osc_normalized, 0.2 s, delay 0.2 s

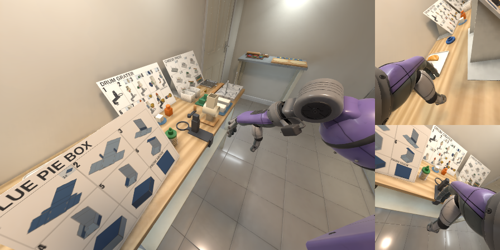R 388 -270 182, -1 0 -100, 91 42 -1, 72, tips 15 3 124, 20 90 126, 4 91 125, -13 92 122. L 286 430 105, 9 -1 -100, -99 9 -10, 55, tips 15 -12 124, 21 -81 125, 4 -81 125, -13 -82 122. Base. Camera 149 -20 507, 73 -18 -66, -24 -97 0

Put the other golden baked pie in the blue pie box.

[0.000, 0.000, 0.000, 0.000, 0.000, 0.000, -0.50, 0.000, 0.000, 0.000, 0.000, 0.000, 0.000, 0.000, 0.000, 0.000, 0.000, 0.000, 0.000, 0.293, 0.025, -0.062, -0.003, -0.001, -0.174, -0.14, 0.000, 0.000, 0.000, 0.000, 0.000, 0.000, 0.000, 0.000, 0.000, 0.000, 0.000, 0.000, 0.000, 0.000, 0.000]
